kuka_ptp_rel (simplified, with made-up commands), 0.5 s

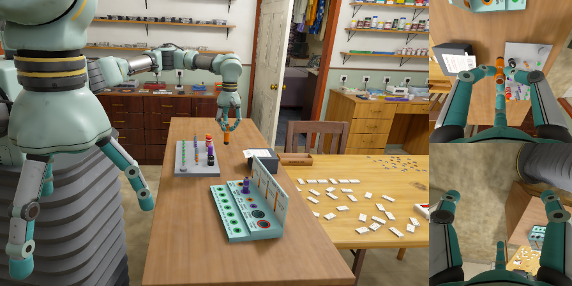R joints -19 125 32 112 -88 103 95, 379 -358 381, 0 0 -100, 0 100 0, 142, tips 0 -82 147, 71 41 147, -71 41 147. L joints 110 70 -111 91 -118 106 -146, 460 489 214, 0 0 -100, -67 -74 0, 16, tips 0 14 146, 14 -8 146, -14 -8 146. Torso joints 474. Base. Camera 579 -617 592, -14 92 -37, 98 17 4

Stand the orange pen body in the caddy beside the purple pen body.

R: PTP_REL {A1 0.14, A2 -0.04, A3 0.00, A4 0.15, A5 -0.01, A6 0.04, A7 0.09}
L: PTP_REL {A1 -5.68, A2 -12.64, A3 2.40, A4 -3.62, A5 3.57, A6 -5.58, A7 -6.52}
L: GRIP(0.6)
